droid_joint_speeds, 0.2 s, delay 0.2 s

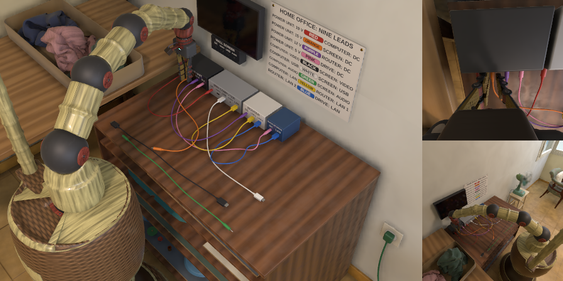R joints -25 56 21 43 0 60 25, 748 341 741, -1 0 -100, 0 -100 0, 16. Torso joints 131. Base. Camera -301 -990 2063, 46 53 -71, 73 -68 -2

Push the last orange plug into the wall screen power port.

[0.03, -0.50, 0.22, 0.44, 0.02, -0.18, -0.66, 0.66, 0.000, 0.000, 0.000, 0.00]
